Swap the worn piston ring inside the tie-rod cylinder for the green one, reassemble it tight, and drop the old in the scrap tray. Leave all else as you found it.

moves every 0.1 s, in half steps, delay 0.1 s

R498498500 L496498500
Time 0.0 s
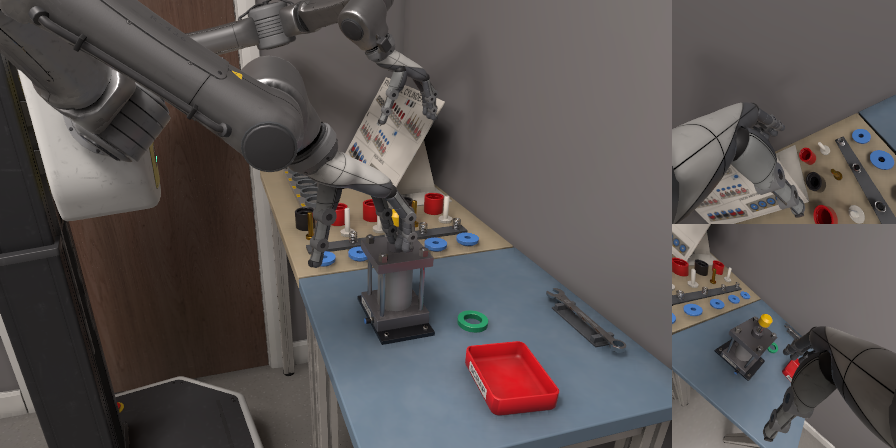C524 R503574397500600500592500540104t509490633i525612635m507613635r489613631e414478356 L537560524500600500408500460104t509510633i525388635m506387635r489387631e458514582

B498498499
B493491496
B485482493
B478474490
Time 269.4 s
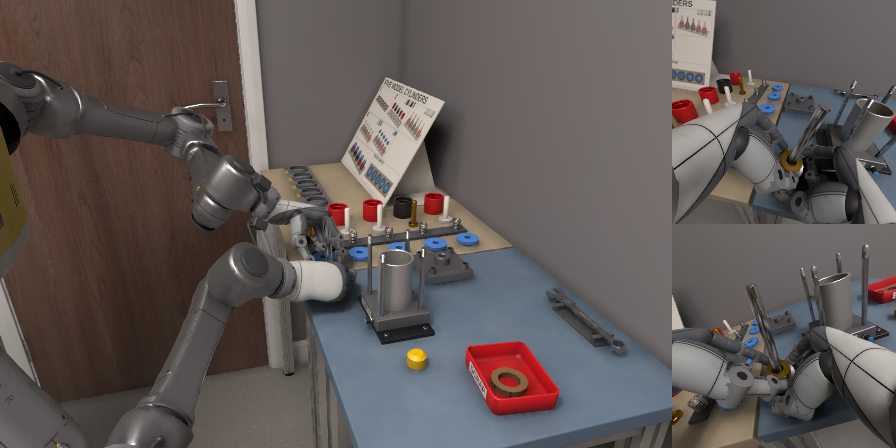C524 R494619452512558580599500485027t514520634i517577635m507548568r489547560e433616336 L493611454540578452424500435023t514480634i517428636m507453580r489457571e409570537

Li500505500
Lt500498500i499501500
Lt501492499i501506498m500500499
Lt501484497i502514495m500500497r500500497
L500498500500508500500t502477495i504521492m500500496
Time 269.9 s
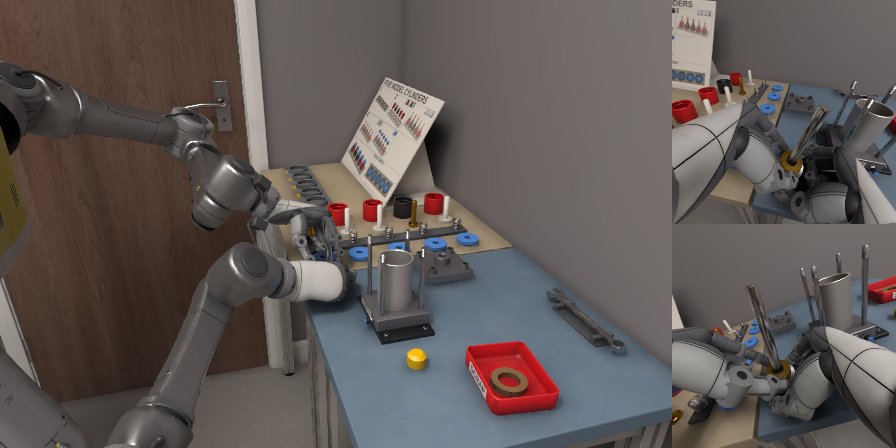C524 R494619452512558580599500485027t514520634i517577635m507548568r489547560e433616336 L493611454540578452424500435021t514480634i516431636m507453580r489457571e409570537

L500498500500518500500t502477495i504522492r500500497
L502498502500528500500t502477495i504523492m500500497r500500497
L502498500500532500500t502478495m500500497r500500497
L502498502500528500500t502478495m500500497r500500497
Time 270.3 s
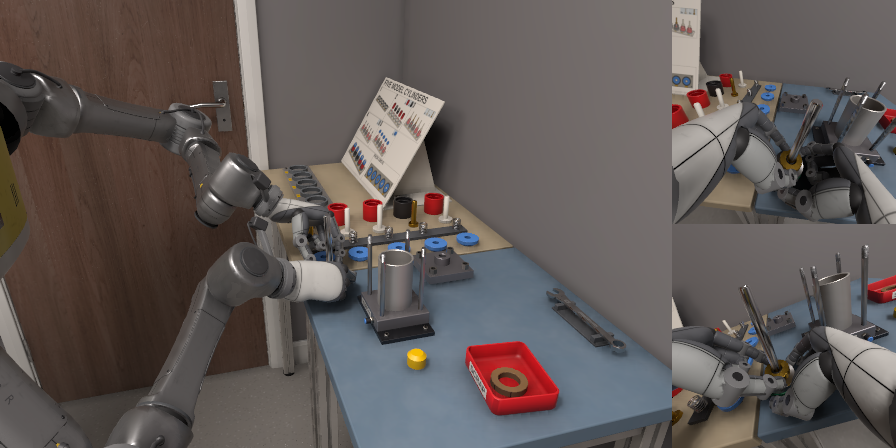C524 R494619452513558580599501484027t514520634i517577635m507548568r489547560e433616336 L493611454534579448416500445017t514477634i518433635m507453576r489457568e407567540

L500498502500520500500t502477495i502520493m500500497r500499497e495476512
L500498500500510500500t502478494m500500497r500499497
Lt502482496i501515495m500500497r500499497
Lt501489497i500509497m500500497r500499497
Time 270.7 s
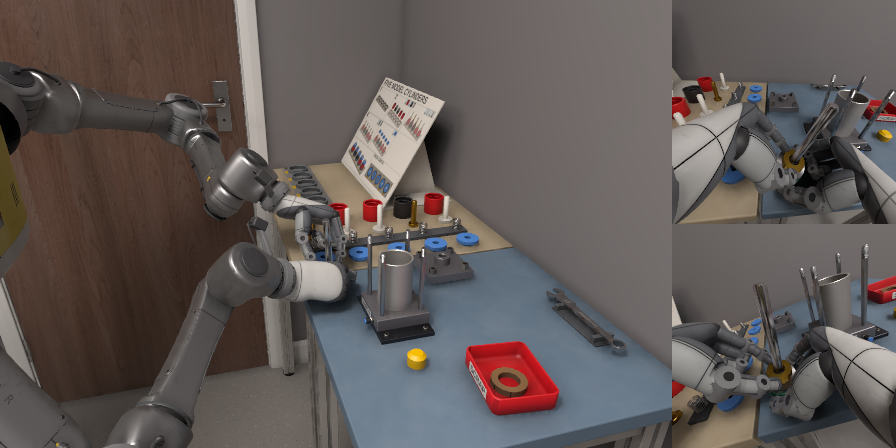C524 R494619452513558580599500484027t514520634i517577635m507548568r489547560e433616336 L493611454526579444409500458015t514476634i518435635m507453572r489456564e405563543

Lt501487497i501511496m500500497
L500500498500502500500t502483496i502514495m500499498r500499499
L500500498500510500500t502481495i503516494m500499498r500498499
L500500500500518500500t502478494i503518493
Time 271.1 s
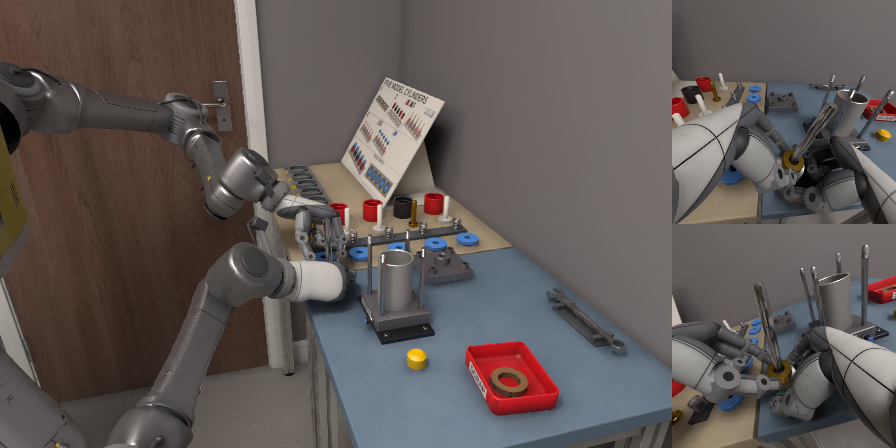C524 R494619452512558580599500484027t514520634i517577635m507548568r489547560e433616336 L493611454525579444409500459016t514476634i517435635m507453569r489455561e405563543

L502500500500526500500t502482496i502515495m500499499
L502500500500530500500t501490498i500508497
L502500498500524500500t501492499i501506498
L500500498500518500500t501491498i501509497
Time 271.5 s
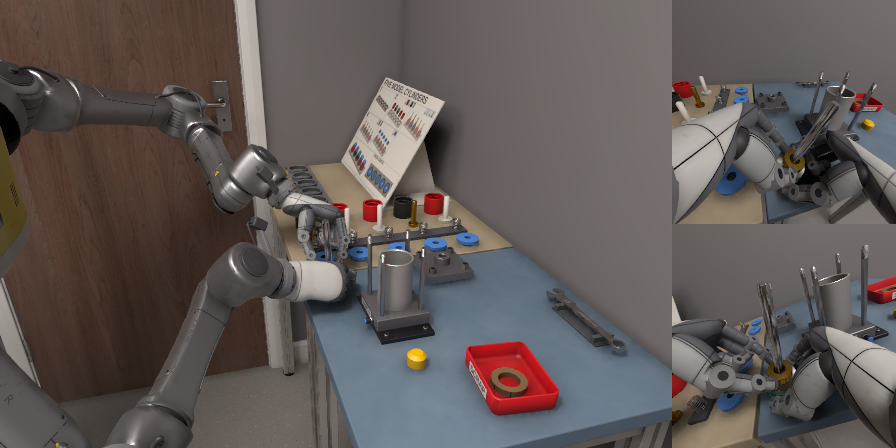C524 R494619452513558580599500484027t514520634i517577635m507548568r489547560e433616336 L493611454515579440403500476015t515474633i517435635m507451567r489453560e404558545

Lt501488498i502511497
Lt501486497i502513496
Lt501484496i502515495
Lt501483496i503518494
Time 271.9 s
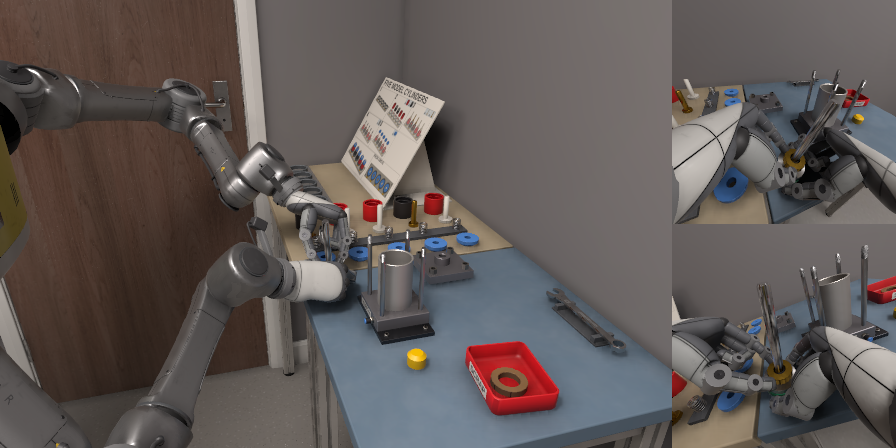C524 R494619452513558580599500484027t514520634i517577635m507548568r489547560e433616336 L493611454511579439401500483014t515473634i517435635m507451567r489453560e405555545

L500500496500502502500t501482495i503518493
L500500496500510500500t501482495
L500500496500518500500t501482495
L502500496500526500500t501482495
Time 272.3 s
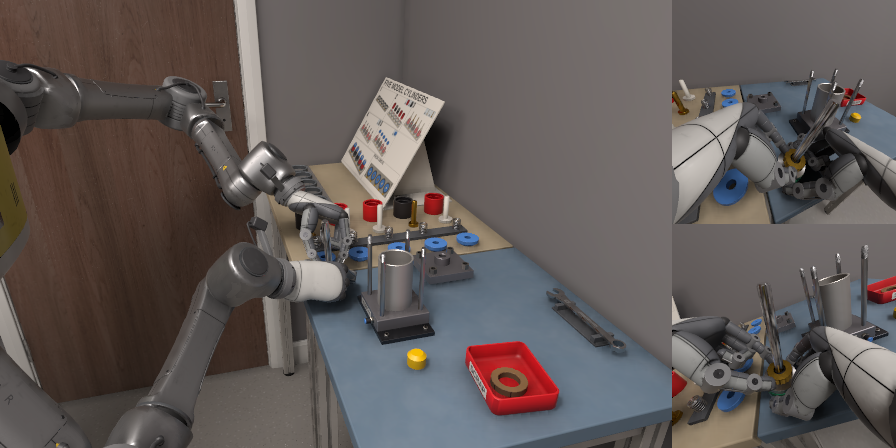C524 R494619452513558580599500484027t514520634i517577635m507548568r489547560e433616336 L494611454508579439401500488013t515473633i517436634m507451567r489453560e405554545

L502500496500530502500t501482495
L502500494500526502500t500486496i502514495
L500500492500518500500t499495499i501509498m500500501r500501501
Lt498502501i500503500m500501503r500501503
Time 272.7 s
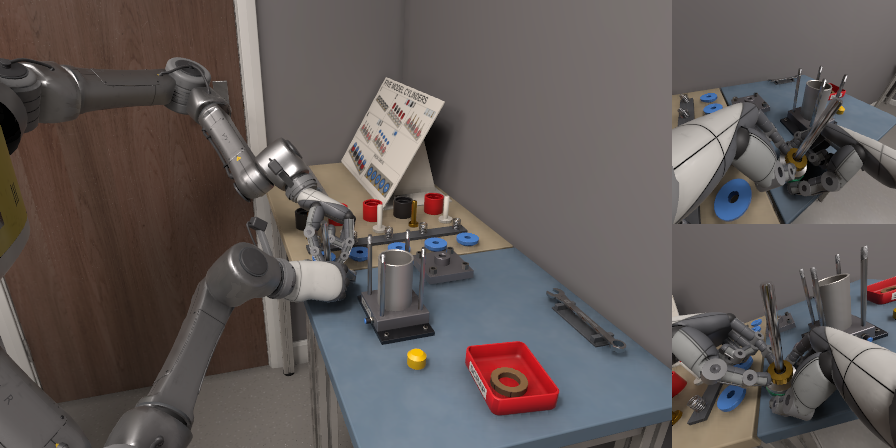C524 R494619451513558580599500484027t514520634i517577635m507548568r489547560e432616336 L494611454496579439400500507008t516468632i517437634m507451567r489453560e409544544

Lt498502501m500501505r500502504
Lt498501500m500501505r500502504
Lt499500500m500500504r500501503
L498502494500504500500t499500500
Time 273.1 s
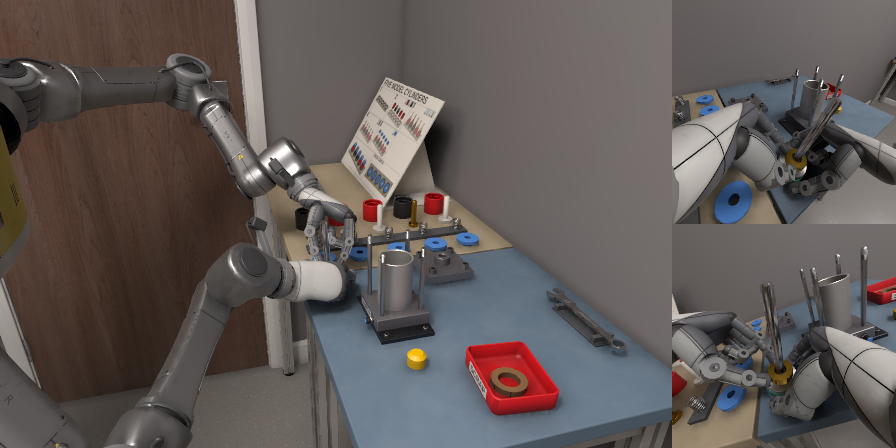C524 R494619451513558580599500484027t514520634i517577635m507548568r489547560e432616336 L494611454495579439400500509010t515471633i517436635m507453572r489455564e410541544

L498502492500510500500t499500500m500500502r500500502
L498502490500518502500t499500500
L498504490500526502500t498500500
L500504490500530500500t499499500
